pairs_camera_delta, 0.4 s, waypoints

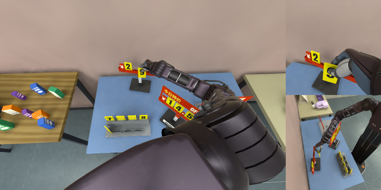R -5 -157 745, -52 30 80, 15 -89 43, 1, tips 12 33 104, 18 46 106, 4 47 106, -10 57 102, -23 58 92. Base. Camera 853, 0 -48 -88

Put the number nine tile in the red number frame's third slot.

position x=+29 y=-31 z=+20 rotation rx=-0.3 ry=+0.0 rz=+0.0 grip=-1 thumb thumb_x=+1 thumb_y=+13 thumb_z=-5 index index_x=+0 index_y=-6 index_z=-2 middle middle_x=+0 middle_y=-5 middle_z=-2 ring ring_x=+0 ring_y=+0 ring_z=+0 little little_x=+0 little_y=-1 little_z=+0 | base forward=+0 left=+0 turn_left=+0.0
